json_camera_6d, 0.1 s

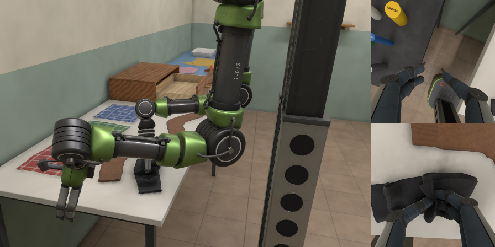R -150 175 1199, -8 83 55, -21 -55 81, 1, tips 0 -8 140, 12 10 143, -12 10 143. L -285 211 777, -24 90 35, -3 -37 93, 34, tips 0 26 145, 12 -25 147, -12 -25 147. Base. Camera 642, 3 -93 -37
{"right": {"position": [-0.150, 0.175, 1.199], "rotation": [-0.975, 0.052, -0.216, -0.208, -0.554, 0.806], "gripper": 0.001, "thumb": [0.000, -0.008, 0.140], "index": [0.012, 0.010, 0.143], "middle": [-0.012, 0.010, 0.143]}, "left": {"position": [-0.285, 0.211, 0.777], "rotation": [-0.971, -0.212, -0.115, -0.029, -0.369, 0.929], "gripper": 0.034, "thumb": [0.000, 0.026, 0.145], "index": [0.012, -0.025, 0.147], "middle": [-0.012, -0.025, 0.147]}, "base": [0.000, 0.000, 0.000]}

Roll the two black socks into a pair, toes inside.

{"right": {"position": [-0.151, 0.173, 1.200], "rotation": [-0.975, 0.054, -0.215, -0.213, -0.487, 0.847], "gripper": 0.000, "thumb": [0.000, 0.011, 0.130], "index": [0.012, -0.007, 0.136], "middle": [-0.012, -0.006, 0.136]}, "left": {"position": [-0.285, 0.211, 0.777], "rotation": [-0.971, -0.212, -0.115, -0.029, -0.370, 0.929], "gripper": 0.034, "thumb": [0.000, 0.026, 0.145], "index": [0.012, -0.025, 0.147], "middle": [-0.012, -0.025, 0.147]}, "base": [0.000, 0.000, 0.000]}
